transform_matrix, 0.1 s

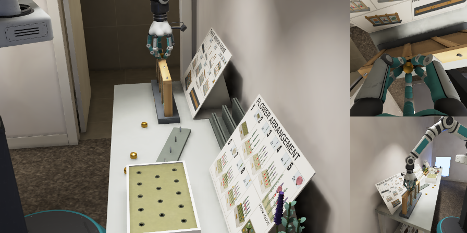R 656 151 201, -1 0 -100, -100 -3 1, 30, tips 0 -23 146, 21 -7 146, 14 19 147, -14 19 147, -22 -7 147. Base. Camera -77 -1439 784, 40 80 -45, 89 -45 -2
matrix: 0.033 -0.999 -0.005 0.656 -0.999 -0.033 -0.001 0.151 0.001 0.005 -1.000 0.201; gripper: 0.030; thumb: 0.000 -0.023 0.146; index: 0.021 -0.007 0.146; middle: 0.014 0.019 0.147; ring: -0.014 0.019 0.147; little: -0.022 -0.007 0.147
base: 0.000 0.000 0.000

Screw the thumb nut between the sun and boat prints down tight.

matrix: 0.018 -1.000 -0.006 0.657 -1.000 -0.018 -0.002 0.151 0.001 0.006 -1.000 0.201; gripper: 0.022; thumb: 0.000 -0.019 0.146; index: 0.018 -0.006 0.146; middle: 0.011 0.015 0.147; ring: -0.011 0.015 0.147; little: -0.018 -0.006 0.147
